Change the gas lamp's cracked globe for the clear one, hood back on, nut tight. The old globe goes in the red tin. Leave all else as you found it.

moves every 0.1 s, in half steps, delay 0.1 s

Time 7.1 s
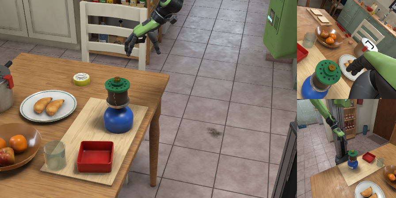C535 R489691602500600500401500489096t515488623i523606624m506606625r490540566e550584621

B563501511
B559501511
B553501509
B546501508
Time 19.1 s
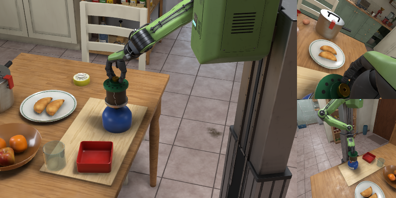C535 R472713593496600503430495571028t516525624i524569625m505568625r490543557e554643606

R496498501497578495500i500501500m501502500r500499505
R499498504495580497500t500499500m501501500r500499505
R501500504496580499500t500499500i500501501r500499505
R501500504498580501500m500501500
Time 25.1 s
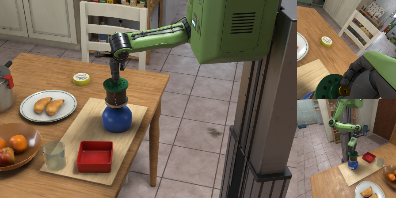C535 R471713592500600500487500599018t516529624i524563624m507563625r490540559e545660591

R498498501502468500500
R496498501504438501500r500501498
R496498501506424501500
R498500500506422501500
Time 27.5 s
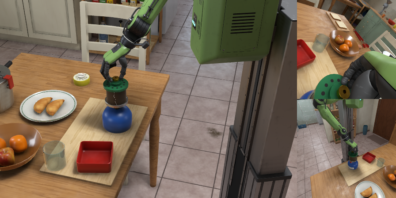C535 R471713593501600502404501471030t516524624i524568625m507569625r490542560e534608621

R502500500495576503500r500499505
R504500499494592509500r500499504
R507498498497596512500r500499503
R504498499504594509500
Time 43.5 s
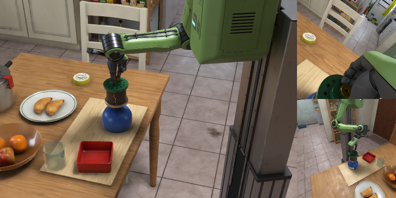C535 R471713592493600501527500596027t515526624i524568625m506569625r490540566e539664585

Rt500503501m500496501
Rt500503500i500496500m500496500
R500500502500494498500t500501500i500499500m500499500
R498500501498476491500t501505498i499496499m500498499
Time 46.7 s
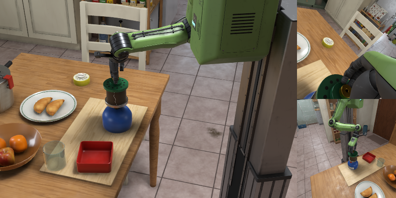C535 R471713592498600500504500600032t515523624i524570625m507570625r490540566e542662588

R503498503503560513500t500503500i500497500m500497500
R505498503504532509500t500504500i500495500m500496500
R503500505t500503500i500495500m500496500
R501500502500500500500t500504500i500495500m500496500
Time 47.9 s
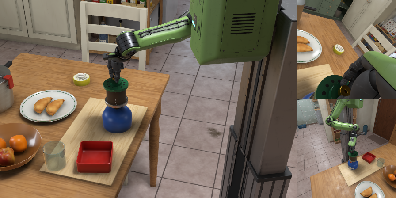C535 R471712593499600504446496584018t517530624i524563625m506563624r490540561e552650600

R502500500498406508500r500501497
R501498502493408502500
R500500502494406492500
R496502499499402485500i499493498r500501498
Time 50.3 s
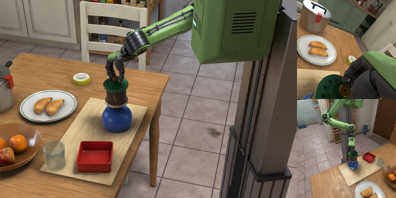C535 R471712592499600503449497586032t515523624i524570625m506570625r490540566e552651599

R499498506494604501500
R501498506497600503500t500502500i500498500m500498500
R503498505500582510500t500504500i500499500
R503500503503560513500t500502500i500499500m500497500
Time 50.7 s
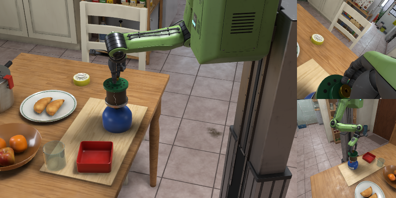C535 R471712592495600500517500598029t515525624i524569625m506569625r490540566e540663587

R505500503504532509500t500504500i500497500m500495500
Rt500503500
Rt500503500i500497500m500496500
R500500502500494498500t500501500i500497500
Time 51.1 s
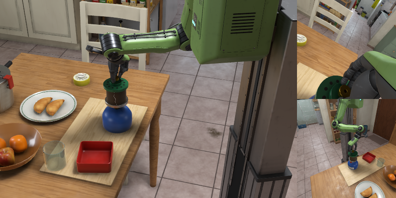C535 R471712593491600503531500595022t515528624i524566625m506565625r490540566e539664585

R498500501498476491500t500499500i500499500m501500500
R496500499497454485500t500505499m500498499r500500499
R498498500499428487500t500508498i500499500m500497499r500500497
R500498500504406493500t500506499
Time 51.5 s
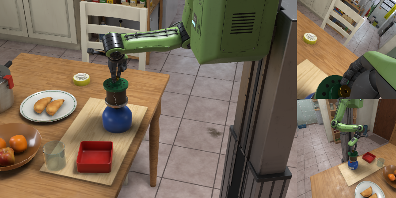C535 R471712592499600500499500600021t516529624i524565625m506564625r490540565e543661589

R502500499507398498500t500506499m500496499r500500497
R502500499508396502500t499508498i499498499r500500497
R502500499504400507500t498510497m500496498
R504500501498406508500t498511497i499497499m500495498r500500497
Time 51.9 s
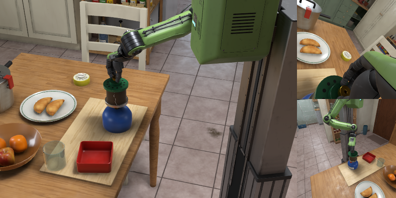C535 R471712592497600504431495573019t517529624i523564625m507564625r490540561e554644605

R503500503494408501500t498512497m499494498r500501497
R500502502494408492500t497513496i500496499m499493497
R496502499499404485500r500501497
R496502499506402485500m500493497r500501498
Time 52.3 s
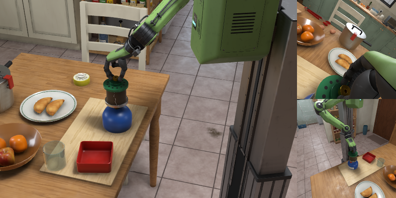C535 R471712592499600500401499512018t517530624i523563624m506564625r490541558e541614620

R496502501504414491500
R498500501501436496500t498509497i500498499m500495498
R499498504498466500500t500504499i500501500m500499500
R499498504498494500500t501500500i500502500m500501500r500499501
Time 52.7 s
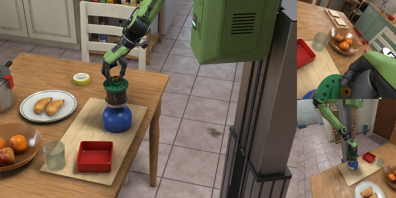C535 R471713592503600502406504465019t517529624i524563624m506563624r490542556e531605621

R498500501500524500500t500498500i500503500m500503500
R500500500502548500500t499497500i500504500m500504500
R502500500497574505500t499497500m500504501
R503498503493594511500m500504501
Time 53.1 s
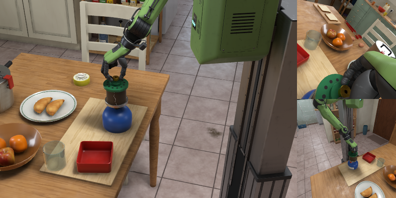C535 R471713592502600501400502497026t517526624i524567624m506567625r490541557e537610621

R504498501496598516500t499498500i500502501r500499504
R502498499503596511500t499498500i500502501r500499506
R499500496508594502500i500502501r500499506
R495500497506592493500t499499500r500500505
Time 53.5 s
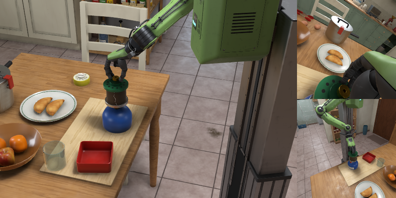C535 R472712593495600503423494564031t516524624i524569625m506570625r490540563e554638609

R494500499498594491500i500501500
R495500503493600496500
R499498506494604501500
R501498506497602503500m501499500
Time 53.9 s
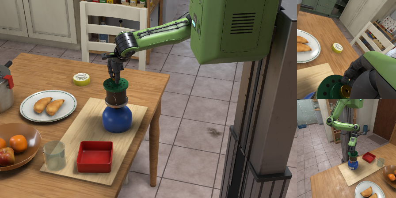C535 R471712592499600500485500599031t515523624i524570625m506570625r490540566e546659591

R503498505500584510500t500504500i500498500m500497499
R505498503503560513500t500503500i500497500m500496500
R505500503504532509500t500504500i500496500m500495500
Rt500504500i500496500m500496500
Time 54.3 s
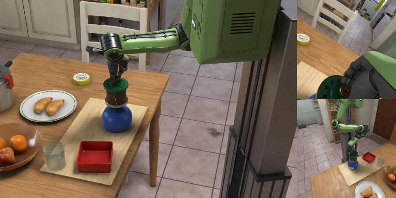C535 R471712592492600503531500595025t515527624i524567625m506566625r490540566e539664585

R501500502500498500500i500496500m500496500
R500498502500494498500t500501500i500499500m500499500
R498498500498476491500t500504499i500499500m500497499
R498500500497454485500t500510497i499497499m500495498r500500497
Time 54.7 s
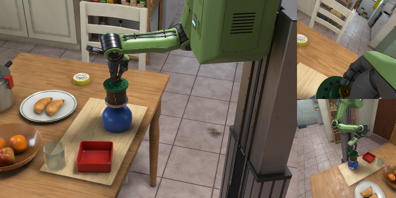C535 R471712592494600502524500597021t516528624i524565625m506565626r490540566e539664586

R498500501499426487500t501513496i499495498m500493497
R500500500504406493500r500500497
R502498499507396498500t500513497i500495499m500493498r500500497
R502500499508396502500
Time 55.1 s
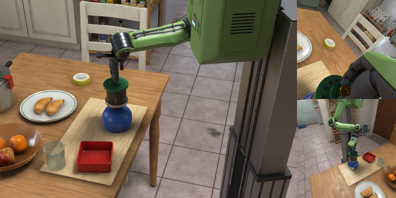C535 R471712593500600503462498593018t517529624i524563624m506563625r490540562e549655596

R502500500504402507500t498513497r500500497
R502500500498406508500r500501497
R501500502494408501500
R498500501494406492500
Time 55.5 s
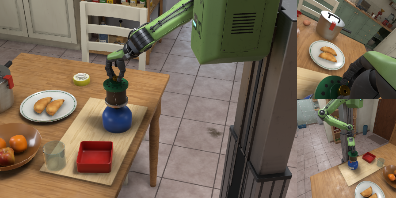C535 R471712593495600501411495546018t517530624i524563625m506563626r490541558e551628615

R494502499499402485500t497513496m500494497r500501498
R495502497506402485500
R497500497504416491500
R498500500499436496500t499510497i499497499m500496498r500501499
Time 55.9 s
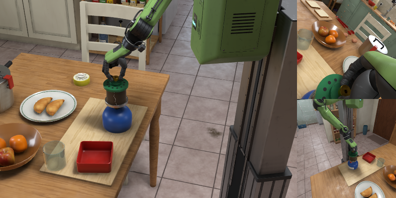C535 R471713592503600503402504480018t515529624i524562625m506562625r490542557e533607621

R500498500498464500500t500504499i500499500m500499500r500500501
Rt501500500i500501500m500501500
Rt501498500i500503500m500502500r500499501
Rt500497500i500504500m500503500
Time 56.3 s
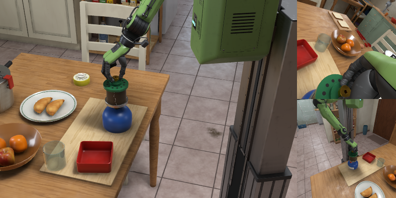C535 R471712592503600502407504464021t516527624i524563625m506564625r490542557e530605621

Rt500496500i500505500m500504500
Rt500496500i500505500m500506500r500499504
Rt499498500r500499505
Rr500499506
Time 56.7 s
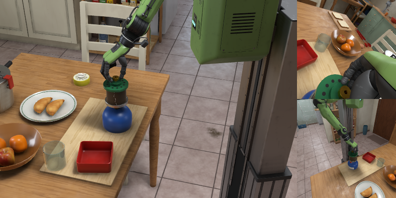C535 R471712592503600502407504465031t516523624i524569625m506570625r490541560e530605621

R500500500500512498500r500500505
R500500500502534499500
R502500500500562502500r500500502
R504498501496586509500
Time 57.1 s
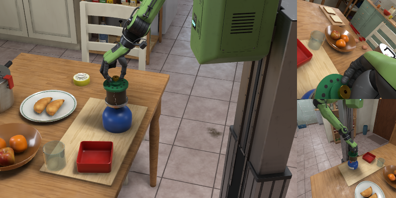C535 R471712593504600502401504488032t515523624i524570625m506571625r490541565e534607621

R506498501494598515500
R504498499500598516500
R500502498506594510500
R497502495507590498500
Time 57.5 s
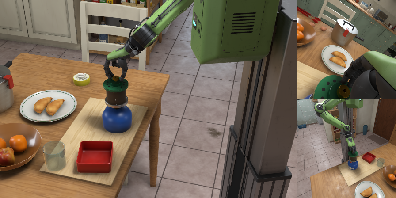C535 R472712593494600502418494557032t515523624i524570625m506571625r490540566e553633612

R493500496502592492500
R494498501496598493500
R497500505492604498500
R501500506495604503500
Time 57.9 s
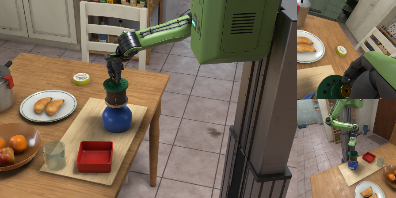C535 R471713592499600501476499597032t515523624i524570625m506571625r490540566e547658593

R503498505498594508500t500502499i500501500
R503498503501572513500t501507499i499498500m500498500r500500499
R505498505503546511500t500505500i500497500m500496500r500500501
R503498505
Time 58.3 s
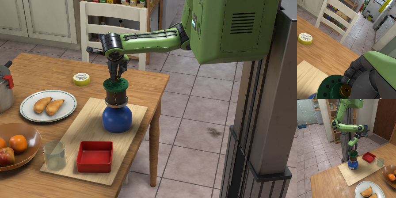C535 R471712592492600502530500595025t516528624i523568625m506569625r490540565e539664585

Rt499502501i500497501m500496501r500500501
R501500502500498500500t500498500i500497500m500496500
R500500502499486496500i500496500m500496500
R498500500499466487500t500504499i500499499m500499499r500500499
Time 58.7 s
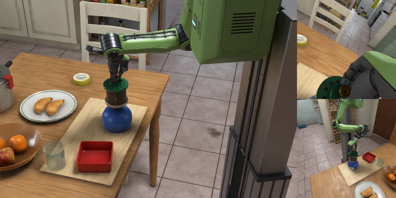C535 R471712593493600502528500596023t515527624i524565625m506564625r490540566e539664586

R498498500499440485500t501510498i499498499m500497498r500500497
R498498500500416490500t501512497i499497499m500497498
R500500498505400495500t500509498i500498500r500500497
R502500499506396499500t499510498i500498500m500497499r500500497
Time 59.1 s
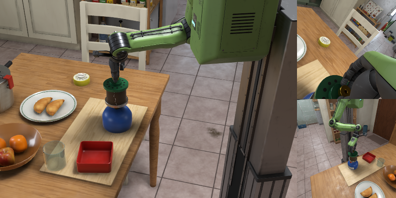C535 R471712592500600502472498596019t516529624i523564625m506564625r490540563e548657594

R502500499507398504500t499511497i500497499m500496498r500500497
R501500502502404509500t499512497i499496499m500495499r500500497
R501500502495408505500t499513496m500495498r500500497
R501500502493406496500
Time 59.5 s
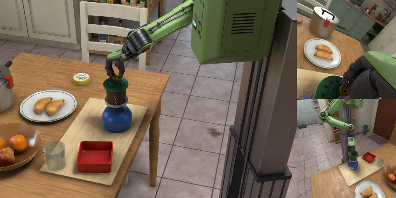C535 R471712593494600502416494553019t516530624i523564625m506564625r490540560e552632613

R498502500497404487500r500501497
R494502499504400483500i499495498
R494500499505408487500
R496500499500426492500r500501499
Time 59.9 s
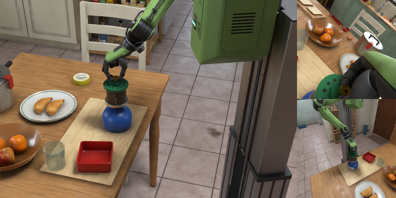C535 R471712592503600503401504486018t516530624i523563624m506563624r490541557e533607621

R500498502497452497500t499507499i500498500m500498500
Rt500501500i500501500m500501500r500500501
R498500500500508500500t500499500i500502500m500502500r500499501
R500500500504534501500t500498499i500503500m500503500
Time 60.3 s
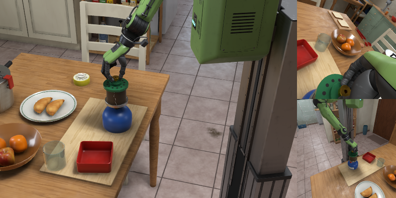C535 R471712592504600502405505468021t516528625i523564624m506565624r490542557e530604621

R500500500501562504500t500497499i500504500m500504500
R502498500493586511500m500503500
R506498501494596515500
R506498501501596515500t500499500r500500501
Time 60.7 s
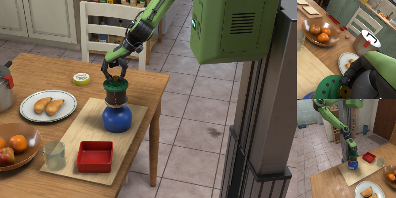C535 R471712593498600499403498525028t516525624i523568624m506568624r490541557e543617619

R502500499506594510500t500498501i500501501m500501501r500499504
R497502495506592499500t499498501i500502501m500502501r500499506
R493500494502594492500r500499506
R494498499496598493500r500500505
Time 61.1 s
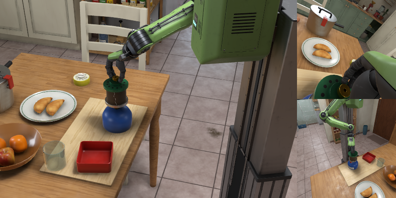C535 R471712592498600503442496581031t515523624i523570625m506570625r490540563e553648602

R497498505494602499500
R500500508495604503500
R503500505498592508500t500504500i500499500m500499500
R503498503501574513500t500508498i500497499m500497499r500500499
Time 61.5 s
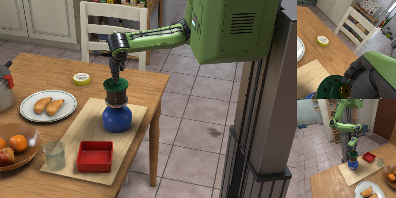C535 R471712592496600500511500599031t515524625i523570625m506570625r490540566e541663587

R503498503503546513500t500506500i501495500m500495500r500500501
R503498505t500504500
Ri500497501m500496501r500500501
R501500502500498498500t500500499i499500500m500500499
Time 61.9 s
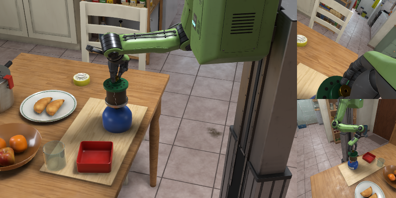C535 R471712592491600503531500595022t515528625i524565626m506565625r490540566e539664586

R500500502499486494500t500505498i499499499m500499499r500500498
R498500500497466487500r500500497
R498500501499440485500t500506499i500498499m500498500r500500497
R500498500500416490500t500507499i500498500r500500497
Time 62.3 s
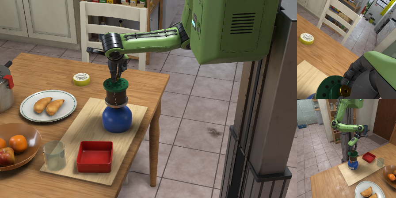C535 R471712593498600501507499600021t516529624i523565625m506565625r490540564e541662588

R502500499505400495500t500508499i500497500m500497499r500500497
R504500499507396498500t499510498m500496499r500500497
R504502499507400504500t498511497i500497499m500496498r500500497
R504502501502404509500t498512496i499496498m500495498r500501497
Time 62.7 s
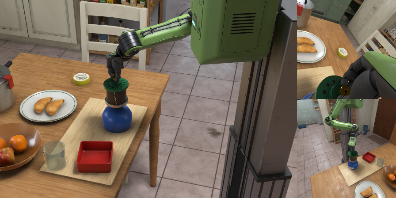C535 R471712592498600504439495579019t517530624i523564625m506565625r490540560e553647602

R503500503495406505500
R501500504493406496500r500501498
R498502501497404487500t498511497m499494498r500501498
R496502499504400483500
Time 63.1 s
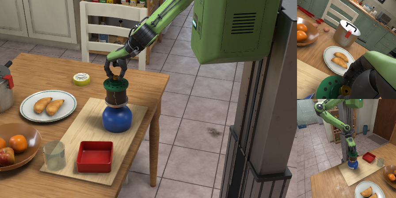C535 R471712592499600500402499521018t517531624i523563624m506565625r490542557e543616619

R496502499505408487500r500501499
R498500501500426492500
R499500504497452495500t499506498i500499500m500498499
Rt500501500i500501500m500501500
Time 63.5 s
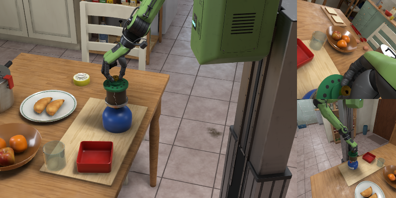C535 R471712592505600502406505467018t517530624i523563624m506564624r490543556e529604621

R497500503498496500500t500499500i500502500m500502500r500499500
Rt500498500i500503500m500503500
Rt500497499i500504500m500504500
Rm500503500
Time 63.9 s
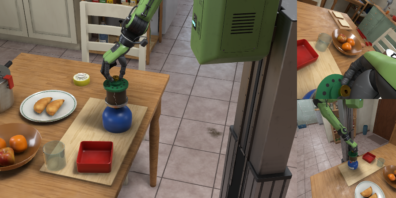C535 R471712593505600502406505465024t517528624i523566624m506568624r490542556e529604621

Rt500498500i500501500
R500500498502512500500t499497501r500499503
R500500498503534503500i500501501m500501501r500499505
R502500499501560506500t498498500i501502501m501501501r500499506
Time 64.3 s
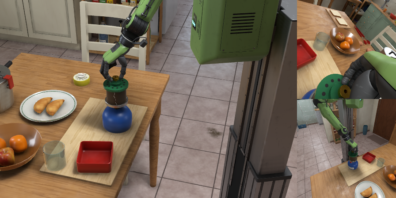C535 R471712593504600502403505476029t516524624i523568624m506569625r490541559e531605621

R504498501495584511500r500499506
R506498501494596515500i500502500r500500505
R504498501499598514500
R500500498504594509500
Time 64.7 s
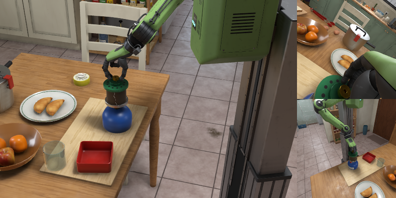C535 R471712593495600499409496541032t515523624i523570625m507570625r490540565e548624617

R497502495507592498500
R495500497502592490500
R494498501496598493500
R497498505494604499500
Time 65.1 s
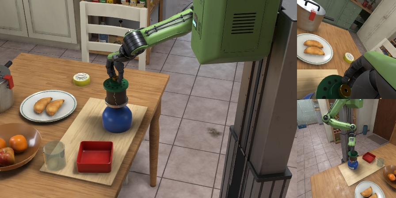C535 R471712592499600502457498590032t515523624i523571625m507570625r490540566e551654597

R501498506495606503500
R503498505498594508500t500501500i500501500m500499499
R503500503501572513500t500505499i500498500m500497499r500500499
R505500505503544513500t500504500i500497500m500495500r500500501
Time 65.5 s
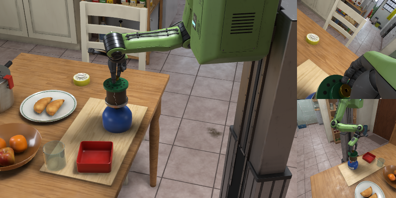C535 R471712592494600501523500597030t515525624i523571625m507569625r490540566e540664586

R503498505502518507500
Rt500502501i500496501m500496501r500500501
Ri500497500m500497500
R500500500499488494500t500503500i500496500
